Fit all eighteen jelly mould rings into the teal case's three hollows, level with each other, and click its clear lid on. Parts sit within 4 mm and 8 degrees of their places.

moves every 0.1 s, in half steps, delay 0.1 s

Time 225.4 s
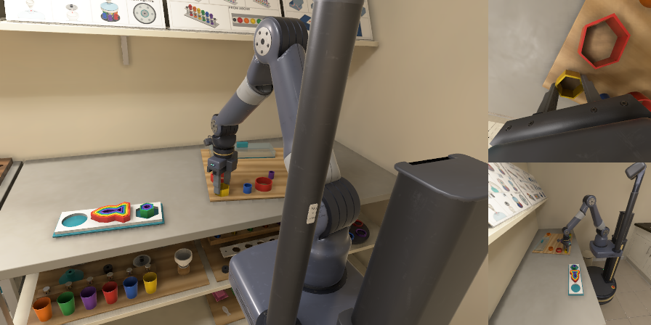C526 R492636471500600500552500585045e522512425

R500498500
R495484496500500500490
R486464489500498500500
R466450475500494500500
R444448458500490500500
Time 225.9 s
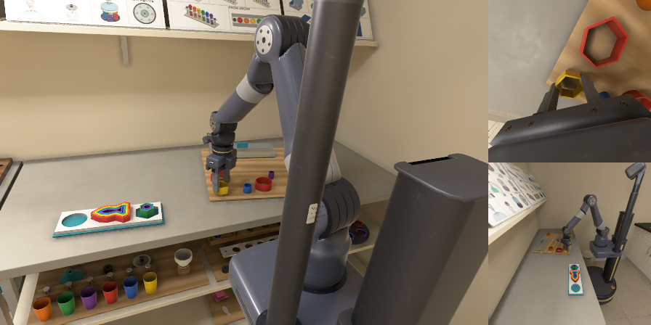C526 R490632470500600500552500586045e522510422

R419464444500486500500
R405484436499484502500
R399496431499482502500
R400498430499482502500
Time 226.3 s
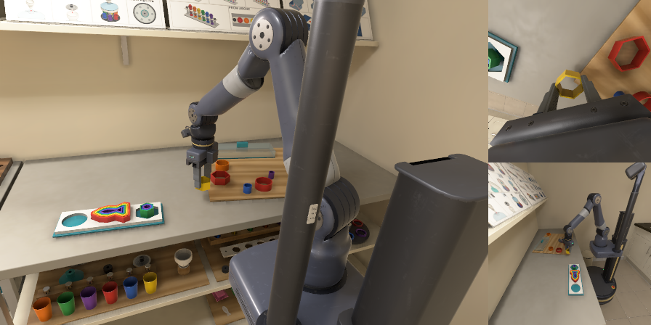C526 R474625459500600501543499590045e518508414

R397498430499482502500
R402500434499482502500
R410502437500484500500
R424504445500486500500
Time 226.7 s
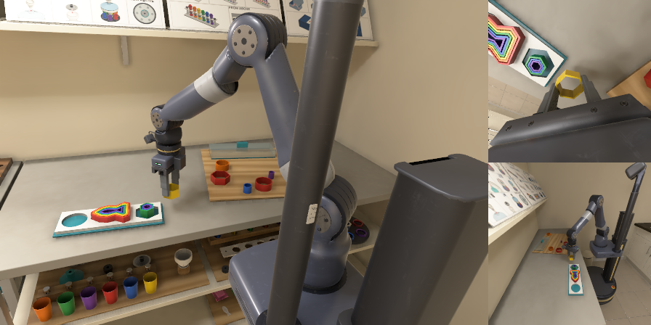C526 R451625444500600500530499595045e507511409

R448508463499490502500
R470510480499494502500
R489510492
R497508498
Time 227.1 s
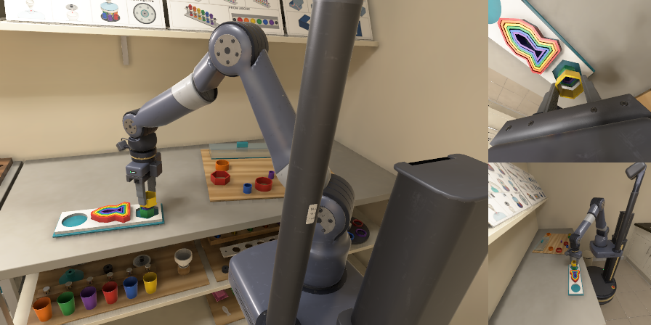C526 R439626435500600500523499597045e500515406

hold
hold
hold
R503500500
R503502500
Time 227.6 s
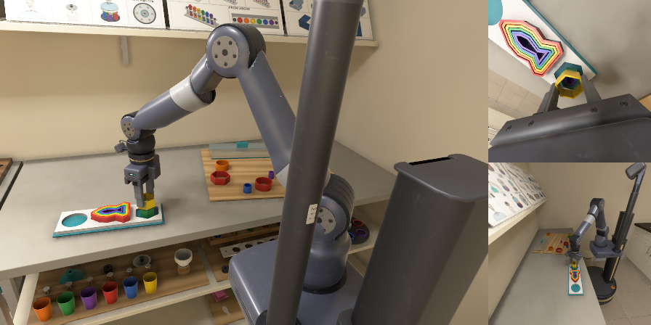C526 R438628435500600500523500597045e499516406

R503504500502498501500
R501506498
R501508498
R503508500
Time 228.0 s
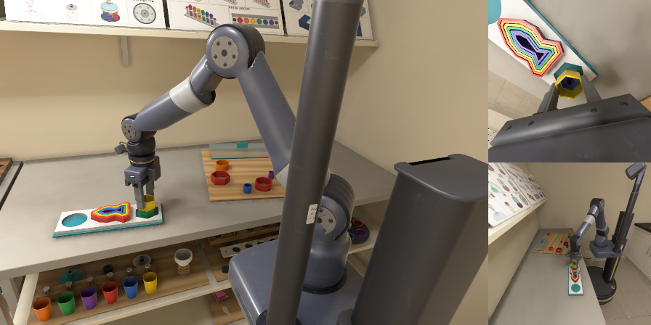C526 R438629435500600501522499598045e498516406

R503508500
R503508500
R503510500
R503510500500502500500
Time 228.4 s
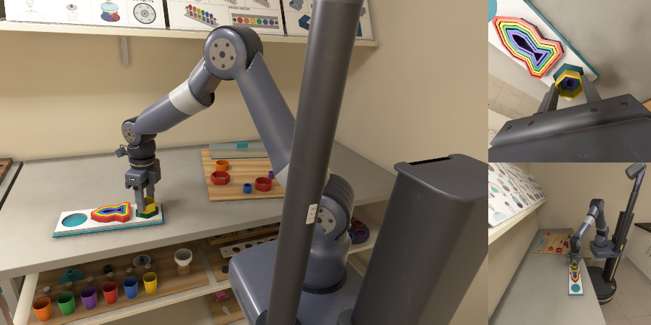C526 R438631435500600501522499598045e497517407

R503508500
R503508500
R503508500
R501508498
